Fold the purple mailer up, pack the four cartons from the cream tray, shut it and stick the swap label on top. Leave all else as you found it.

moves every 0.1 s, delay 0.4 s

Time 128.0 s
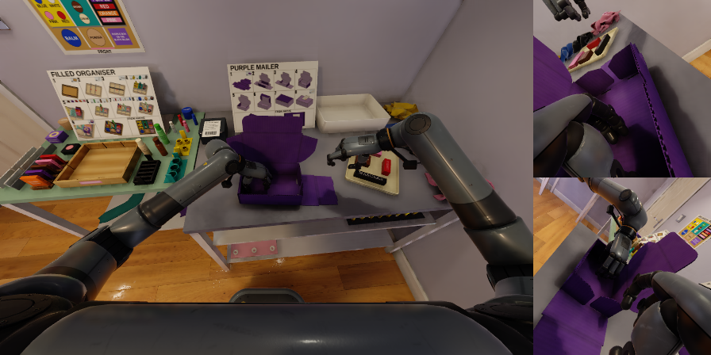C552 R565612351485598514404483520029t517515608i527577609m506544575r487540566e616588259 L494641349501600501403501475047t517485623i526421625m506421625r485421621e412601278 E500553

R500539500497500499500
R500527501498500499500
R500515502 Li500501500
R500509501 Lm500500499
R500507501
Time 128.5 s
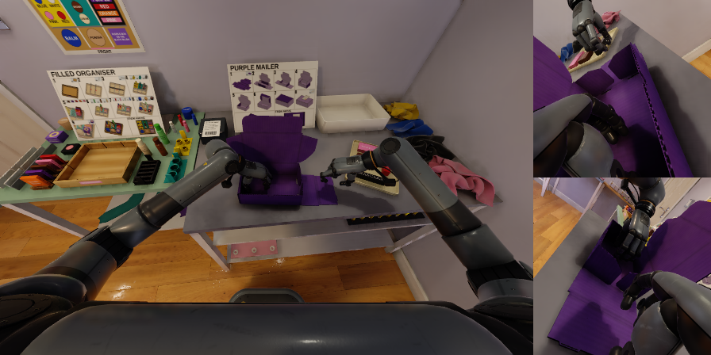C552 R566638350486599505404485523029t517515608i527577609m506544575r487540566e611595259 L494641348501600501403501475047t517485623i526422625m506421625r485421621e412601277 E500553

R500505501 Lt501497501
Lm500500501
R499505502 Lm500500501
R499505502499500501500
R499505501t499500500
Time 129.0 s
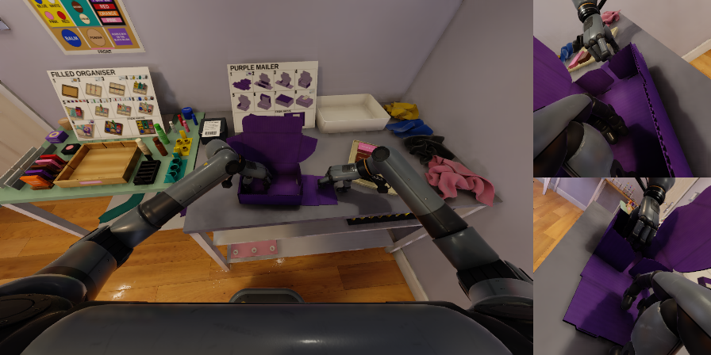C552 R566644350487599504404486523029t517515608i527577609m506544575r487540566e611596260 L494641349500600501403501475047t517485623i526421625m506422624r485421621e412601278 E500553

R498505501 Lt501498500
R495505501
R492504502 Lt501498499i500502500
R490504502
R490504501
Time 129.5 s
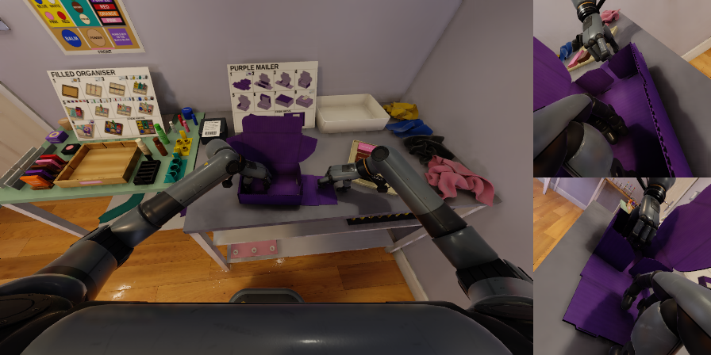C552 R566644350487599503404487523029t517515608i527577609m506544575r487540566e610596260 L494641349500600501403500475046t517484624i526421625m506422625r485421621e412600278 E500553

R493504501 Li500501501
R494505501t501501500 Lm500499500
Rt501502500
hold
R495504501
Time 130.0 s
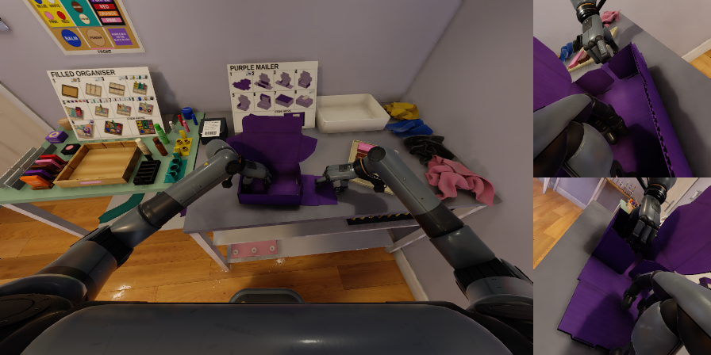C552 R563644350487599503404487523030t516514608i527577609m506544575r487540566e610596261 L494641349500600501403501475047t517486623i526422624m506422624r485421621e412601278 E500553

R495501501t501503500 Lt502496500
R495496501500500502500 Li500499500
R495491501500500503500t502504499 L497513499t502495500
R494486501
R492480501500500503500t502505498
R489475501501500503500
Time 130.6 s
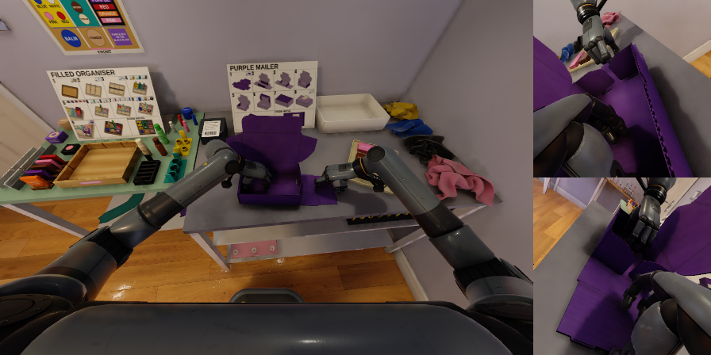C552 R563643350487599503404487523031t516513609i527577609m506544575r487540566e610596260 L494641348501600501403501475047t517486623i526423625m506421624r485421621e412601277 E500553

R486474502501500503500t502505497 Li500499500
R486475502500500504500t502505497 Lm500501500
R485476501500500504500t502504498
R486477502500500503500t500499500 Lt501496501
R485479502500500503500t499497501e502495505 L498513499
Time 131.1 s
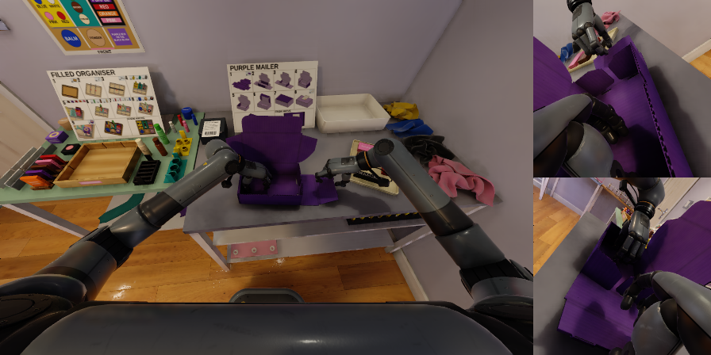C552 R560632350483598505404482523029t517515608i527577609m506544575r487540566e611594260 L494641349501600501403501475047t517485623i526422625m506421624r485421621e412601278 E500553

R483481502500499502500e500496506
R480485502500498502500t499498501e497499508 Li500501501
R478488502500497501500 Lt501497500
R477491502
R477494503 L498513499t501497500
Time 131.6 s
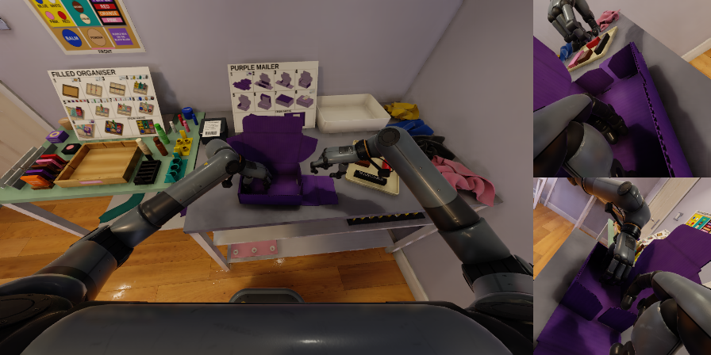C552 R551620350477597505405477522027t518517607i527577609m506544575r487540566e612593263 L494641349500600501403500475046t517484624i526421624m506422624r485421621e412600278 E500553

R476498503 Li500501500
R476501502
R477507502 Lt501497500
R478511503
R481516502
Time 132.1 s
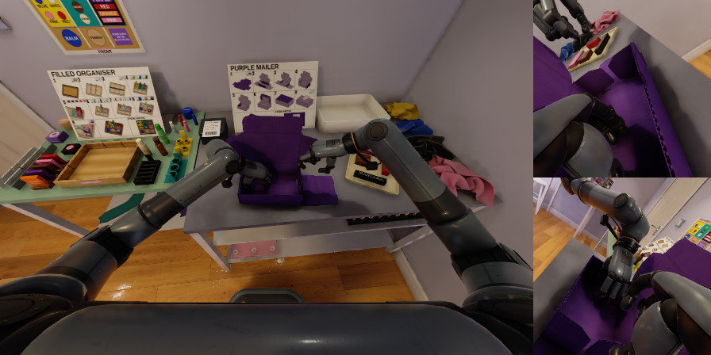C552 R538615350476597505405476519028t517516608i527577609m506544575r487540566e609593268 L494641348500600501403501475046t517484624i526422625m506422624r485421621e412600278 E500553

R484519502
R486515502 L497513499t501497499
R489507502
R502493502
R516481501
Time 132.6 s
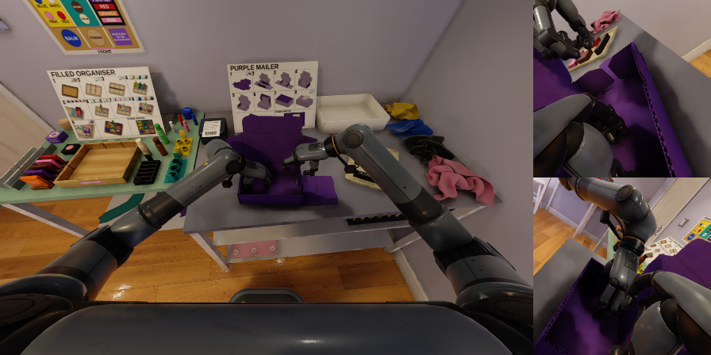C552 R527621351476597505405476520028t517516608i527577609m506544575r487540566e604596271 L494641348500600501403500475046t517485624i526422625m506422624r485421621e412600278 E500553

R527476501 Lt501498500
R535477501 Li500501500
R541484501501500499500
R545493500502500497500
R545500500503501496500 Lt501498501m500499500
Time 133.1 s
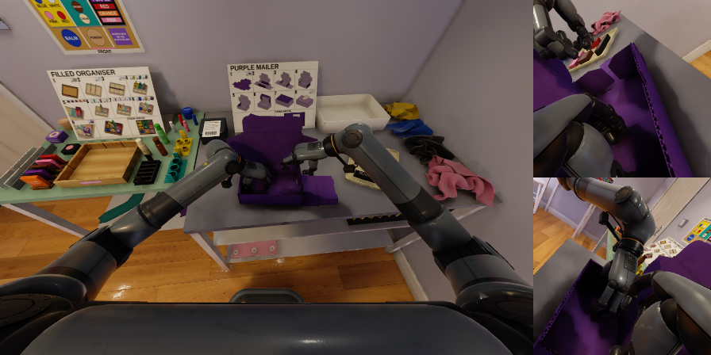C552 R531615351476597505405476520028t517516608i527577609m506544575r487540566e606594270 L494641348501600501403501475046t517485623i526421625m506422624r485421621e412601277 E500553

R543504501503501496500
R542505501503501496500
R539505501503501496500
R524504501
hold
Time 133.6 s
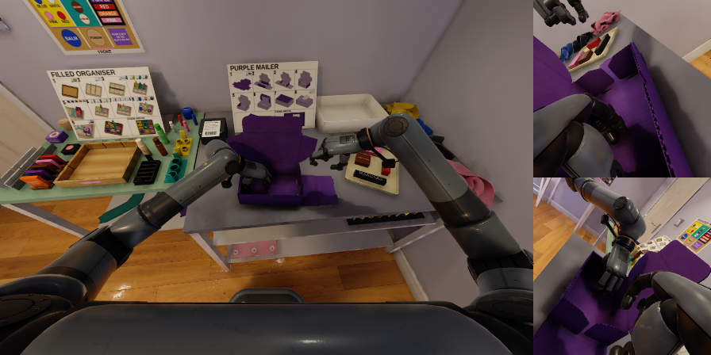C552 R555611350481598511404479519028t517516608i527577609m506544575r487540566e614589262 L494641348500600501403501475047t517485623i526421625m506422624r485421621e412601278 E500553

R500501502500500499500
hold
R500505502
R499523502497500500500
R498542502495499500500 Lt501499500
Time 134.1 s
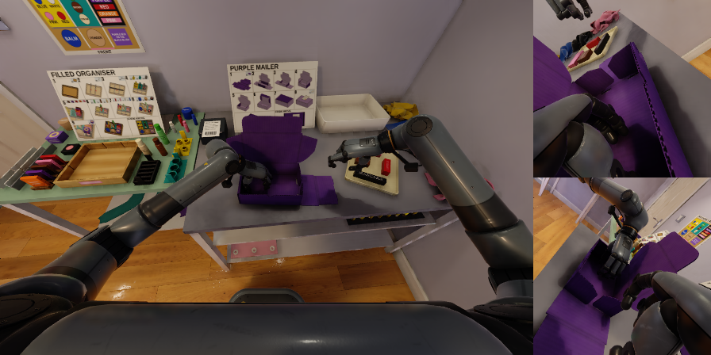C552 R566612350485598514404482520028t517516608i527577609m506544575r487540566e617587258 L494641348500600501403500475047t517485624i526421625m506421624r485421621e412600278 E500553

R498550502494499501500
R499549502495499500500
R499544501496499500500
R498538500497500500500 L498513499
R498527501 Li500502500m500501500
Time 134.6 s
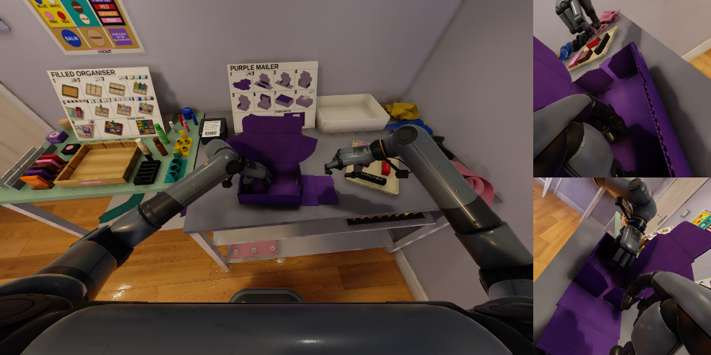C552 R566627350484598508403483520028t517516608i527577609m506544575r487540566e614591259 L494641348500600501403500475047t517485624i526421625m506421624r485421621e412600278 E500553

R498516501 Li500501500
R495507502 Li500501501
R492503502
R490503501
R490503501 L497513499
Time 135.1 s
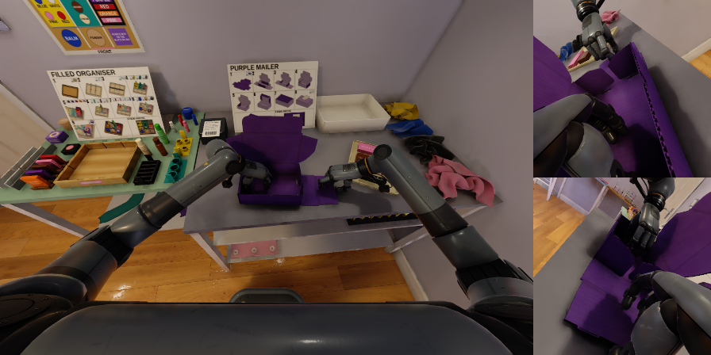C552 R565644350484599504403484520028t517516608i527577609m506544575r487540566e610596260 L494641348500600501403500475047t517485624i526422624m506422624r485421621e412600278 E500553

R489503501 Lm500499500
R489503501
R489503501 Li500499500
L497513499t501495500i500497500
R492503502t502504499 L497513499
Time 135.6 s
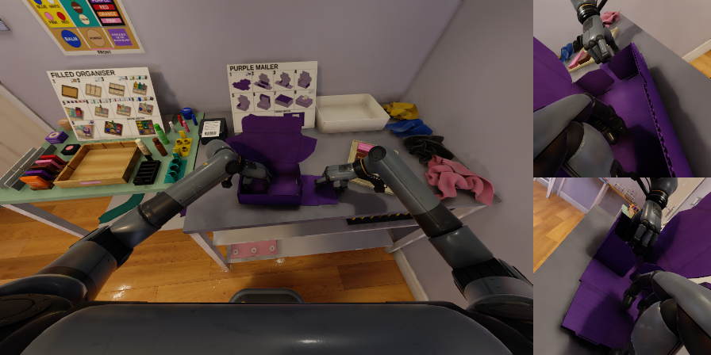C552 R562644350485599504403485520031t516513608i527577609m506544575r487540566e609596261 L494641349501600501403501475047t517486624i526424625m506422624r485421621e412601278 E500553

Lt501493500i500495501
R494503501t502505499 L499513499
R494500501499500502500 Lt501492500i501494501
R494496501500500503500t501505499
R493491501501500504500t501506498 L498513499t502491500i501493501
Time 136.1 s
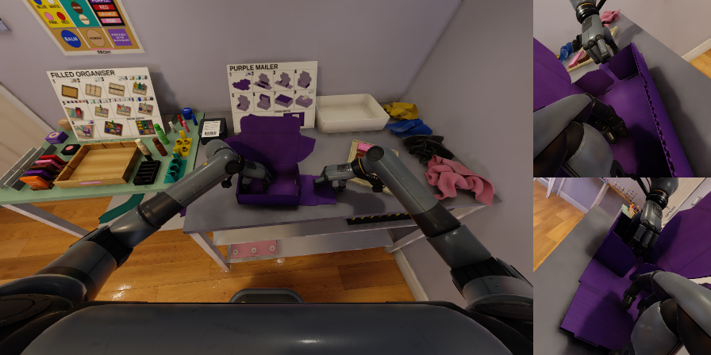C552 R561644350485599504403485520031t517513608i527577609m506544575r487540566e608597261 L493641349500600501403500475048t517488624i526425624m506421624r485421621e411600278 E500553

R492488501500500505500 Lt502491499i501492501
R490488501500500505500t501506498 L499513499
R488488501500500504500 Lt501491499i501492501
R486490501500500503500
R485492501500499503500 Li501491501
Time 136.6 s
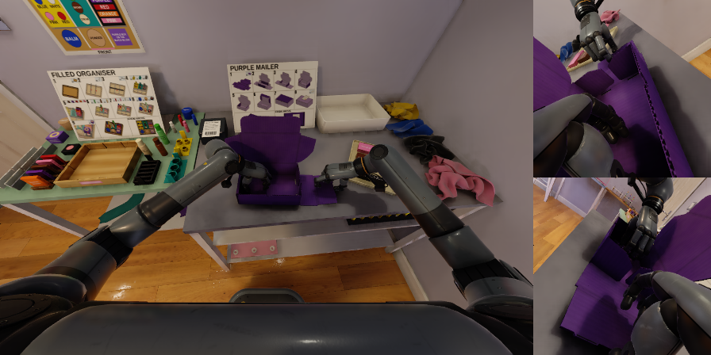C552 R561640350481598504404481520029t517515608i527577609m506544575r487540566e609596260 L493641349500600501403500475048t517487624i526424625m506421624r485421621e411600278 E500553

R485494501 Li501490501
R486497502t502503500 Lt501495500
R490501502 Li501490500
Rt501500500 Lt500496500i501490500
R501500501 L501513500t500498500
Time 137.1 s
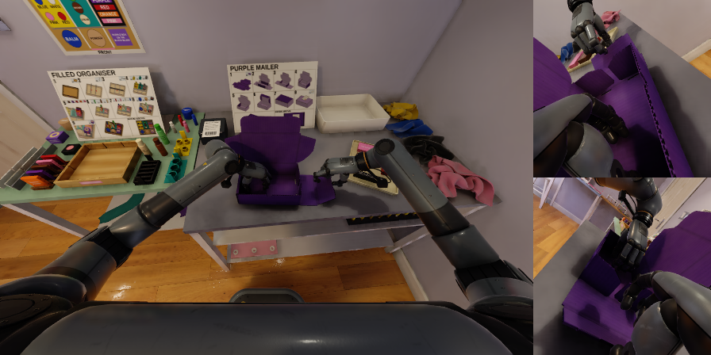C552 R557633350477597506405477519027t517517607i527577609m506544575r487540566e610596261 L493641349501600501403501475044t517483623i526424625m506421624r485421621e412601278 E500553

Rt500500501 Lt500499500
Rt499499501 Lt500499500
R501501502
Rt499499500 Lt500500501i501491501m500500501
R502501502
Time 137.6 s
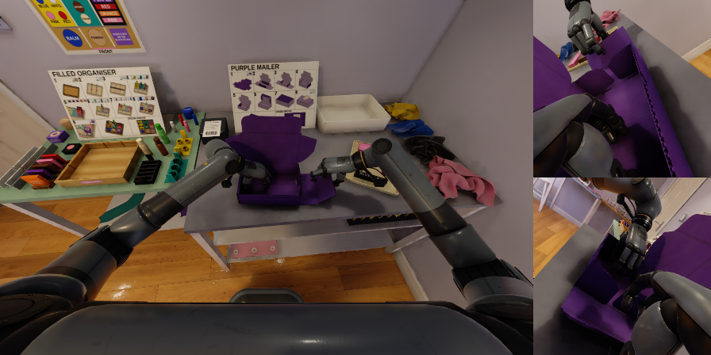C552 R555633350476597505405476519026t519518607i527577609m506544575r487540566e609596261 L494641349500600501403500475044t517482623i526422624m506421624r485421621e412600278 E500553

Lt499500501
Lt499500500
R500501502 L499513499
R499501502t500499500 Li501493500
R497496502 Lt499500500i501494500m500498500
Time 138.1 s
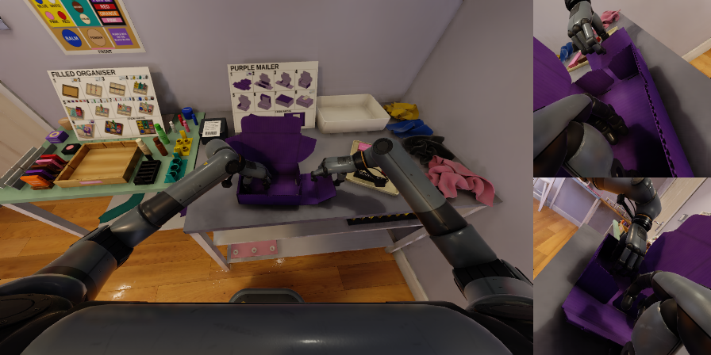C552 R556633350476597505405475519028t517516608i527577609m506544575r487540566e610596261 L494641349500600501403500475045t518483624i527420625m506423625r485421621e412600278 E500553

R494488502 L499513499t499501500
R492482503t500500499
R490479503 Lt498501500i500495501
R488480502t500501499
R485482502
R482485503 Lt498501500i500495500
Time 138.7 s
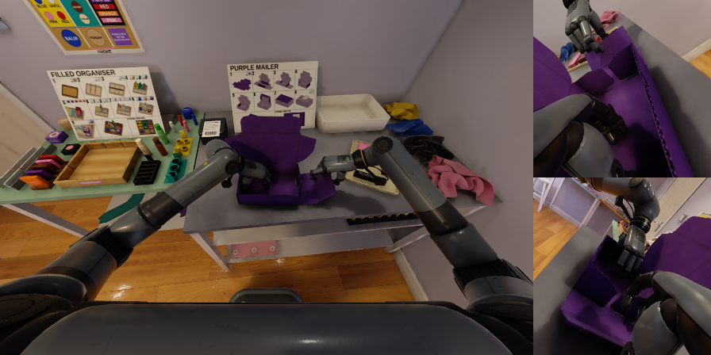C552 R554629350476597505405476519030t517514608i527577609m506544575r487540566e610595261 L494641349500600501403500475046t517484624i527420625m506422624r485421621e412600278 E500553

R480487503
R478490502 Li500496500m500501500
R476493502
R476498503 Lt498501500
R476503503
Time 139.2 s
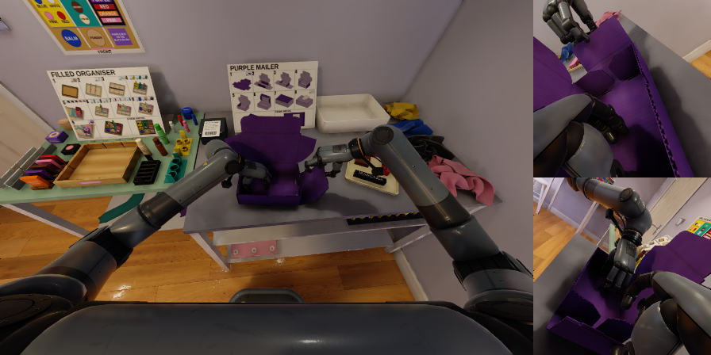C552 R545619350476597505405475519029t517515608i527577609m506544575r487540566e609594265 L494641349501600501403501475047t517484623i527421625m506421625r485421621e412601277 E500553

R477508503
R479512502
R482514502t500499500 Lt498501501i500497501
R486516502
R489514502
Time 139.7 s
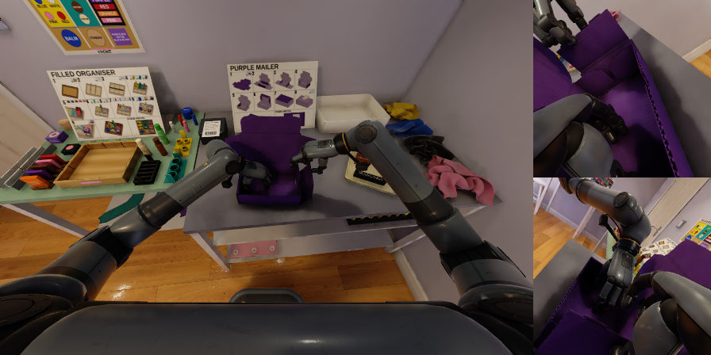C552 R533616351476597505405475519028t517516608i527577609m506544575r487540566e605596270 L494641349501600501403501475047t517485623i526421625m506421624r485421621e412601277 E500553

R491510502
R499500502
R511487501 Lt498502500
R523479501 Li500497500
R532477501
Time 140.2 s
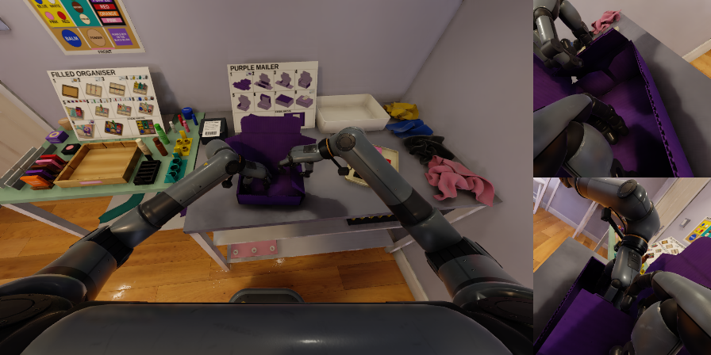C552 R524622351476597505405475519029t517515608i527577609m506544575r487540566e601598272 L494641349500600501403501474046t517484624i526421625m506422625r485421621e412601278 E500553

R538481501500500499500 Li500498500
R543488501501501498500 Lt498502500
R546496501502501497500
R545502500503501496500
R542505500503501496500 Lm500499500
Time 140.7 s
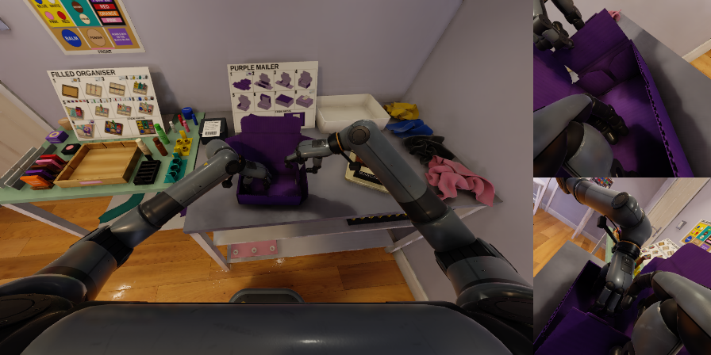C552 R535613351476597506405475519029t517515608i527577609m506544575r487540566e608594269 L494641349500600501403501474047t517485624i526421625m506422625r485421621e412601278 E500553

R541505501503501496500
R532504502503500496500
R515503502
hold
hold
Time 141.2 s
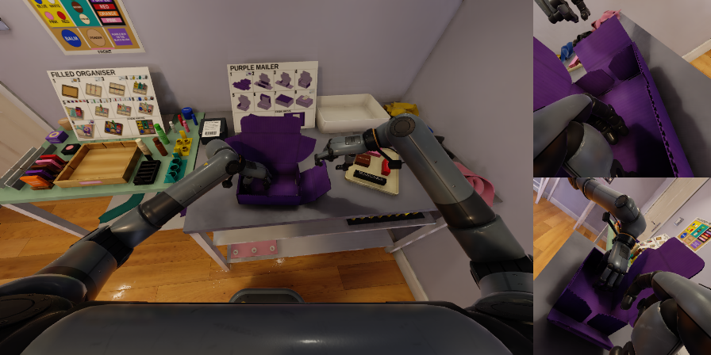C552 R559611350482598512404480520029t517515608i527577609m506544575r487540566e615589260 L494641349500600501403501474047t517485624i526421625m506422625r485421621e412601278 E500553

hold
Li500498500
R499501501
Lt498501500
hold
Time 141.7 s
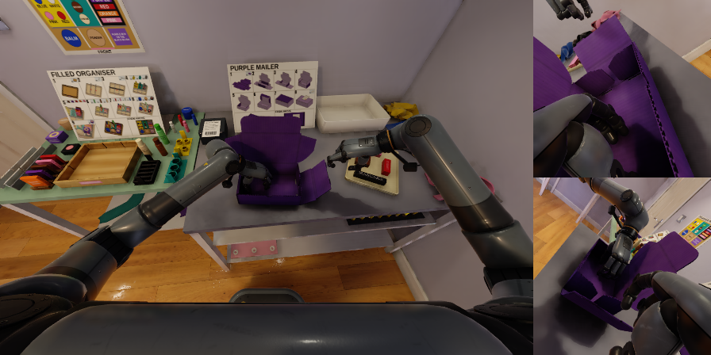C552 R565612350485598514403482519029t517515608i527577609m506544575r487540566e616589259 L494641348500600501403500474047t517485624i526421625m506421624r485421621e412601278 E500553

Li500499501
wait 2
Rt500500501i500501502m500500501
Rt500496507i500507509m500501511r500499505
Rt500487514i501518515m500510531r500503526
Rt500477513i502522512m500538545r498529550
Rt500477506i501517505m500560536r496557548
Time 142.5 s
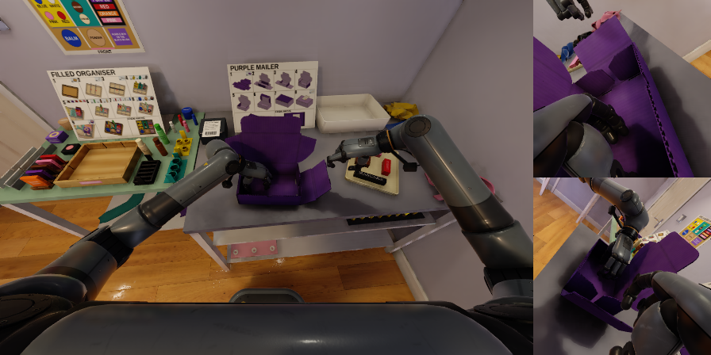C552 R565612350485598514403482519029t517515608i527578609m506544575r487540566e616589258 L494641349501600501403501475047t517485623i526422625m506421624r485421621e412601277 E500553

Ri501507501m500552517r495557527 Li500499500
Ri500505499m500526501r497534506
Rm500510499r498517498
Rt500499500r499510498
hold
